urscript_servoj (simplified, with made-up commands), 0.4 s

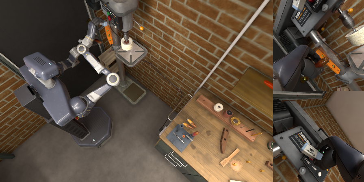R joints -1 106 -71 86 -6 -72 53, 567 116 492, 99 -1 -16, 15 37 92, 24, tips 15 27 124, 22 66 125, 4 65 125, -12 64 122, -27 62 109. L joints 30 55 -42 125 -4 -95 34, 536 215 258, 69 16 -71, -69 -16 -70, 17, tips 14 -30 124, 20 -61 126, 4 -61 126, -14 -60 121, -28 -56 109. Torso joints 519. Base. Camera 126 -747 1295, 29 33 -90, 73 -68 -1
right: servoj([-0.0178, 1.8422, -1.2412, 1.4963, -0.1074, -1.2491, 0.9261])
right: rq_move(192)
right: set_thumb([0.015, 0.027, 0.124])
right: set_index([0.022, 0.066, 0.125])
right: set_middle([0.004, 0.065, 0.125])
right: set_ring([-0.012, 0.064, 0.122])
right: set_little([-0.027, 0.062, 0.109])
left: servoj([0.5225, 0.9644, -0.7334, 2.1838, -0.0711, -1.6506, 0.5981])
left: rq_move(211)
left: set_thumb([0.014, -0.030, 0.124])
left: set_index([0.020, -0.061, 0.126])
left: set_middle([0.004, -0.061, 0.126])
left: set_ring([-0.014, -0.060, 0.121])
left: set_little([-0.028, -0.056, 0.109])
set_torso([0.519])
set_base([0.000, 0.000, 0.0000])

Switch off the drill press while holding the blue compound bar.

right: servoj([-0.0305, 1.8414, -1.2428, 1.4754, -0.1132, -1.2378, 0.9289])
right: rq_move(231)
right: set_thumb([0.016, 0.059, 0.111])
right: set_index([0.021, 0.048, 0.119])
right: set_middle([0.005, 0.055, 0.121])
right: set_ring([-0.012, 0.059, 0.120])
right: set_little([-0.027, 0.063, 0.110])
left: servoj([0.5226, 0.9647, -0.7326, 2.1842, -0.0698, -1.6512, 0.5974])
left: rq_move(250)
left: set_thumb([0.016, -0.063, 0.110])
left: set_index([0.020, -0.043, 0.119])
left: set_middle([0.005, -0.050, 0.121])
left: set_ring([-0.013, -0.056, 0.119])
